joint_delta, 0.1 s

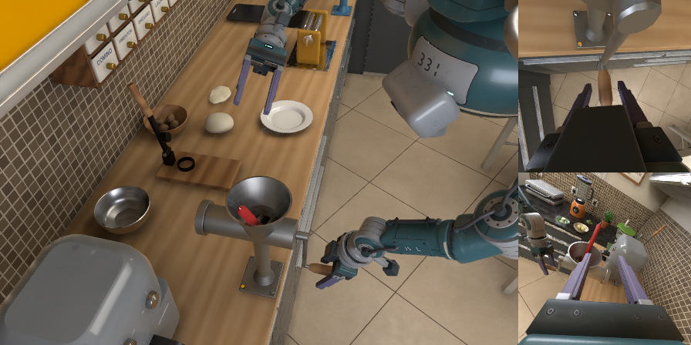R joints 107 95 -122 121 -35 20 -91, 378 -212 420, 66 68 -34, 75 -56 34, 50. L joints 57 17 -108 68 70 -32 19, 342 11 79, 14 -37 -92, -70 -69 18, 49. Torso joints 839. Camera 684 394 913, -32 -63 -71, -87 50 -5

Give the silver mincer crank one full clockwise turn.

R500500500500501500500500 L507510501521491493512500
